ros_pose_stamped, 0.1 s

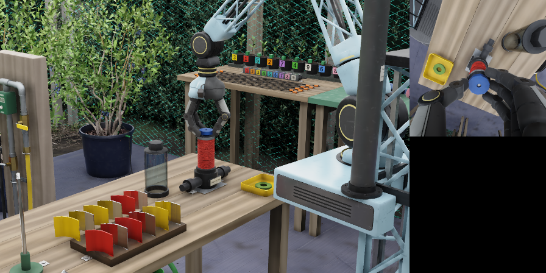R 662 15 204, -1 0 -100, 84 54 0, 40, tips 0 -30 175, 30 23 177, 0 33 178, -30 22 177. Camera -770 1302 745, 72 -64 -28, -66 -75 0
pose: {position: {x: 0.6624, y: 0.0154, z: 0.2036}, orientation: {x: -0.479, y: -0.878, z: 0.000, w: 0.003}}
gripper: {position: 0.0398}
thumb: {thumb_x: 0.0000, thumb_y: -0.0301, thumb_z: 0.1754}
index: {index_x: 0.0303, index_y: 0.0231, index_z: 0.1767}
middle: {middle_x: 0.0000, middle_y: 0.0331, middle_z: 0.1784}
ring: {ring_x: -0.0303, ring_y: 0.0223, ring_z: 0.1766}

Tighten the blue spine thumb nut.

pose: {position: {x: 0.6617, y: 0.0174, z: 0.2040}, orientation: {x: -0.654, y: -0.757, z: 0.001, w: 0.004}}
gripper: {position: 0.0248}
thumb: {thumb_x: 0.0000, thumb_y: -0.0197, thumb_z: 0.1723}
index: {index_x: 0.0303, index_y: 0.0230, index_z: 0.1768}
middle: {middle_x: 0.0000, middle_y: 0.0202, middle_z: 0.1754}
ring: {ring_x: -0.0303, ring_y: 0.0222, ring_z: 0.1767}
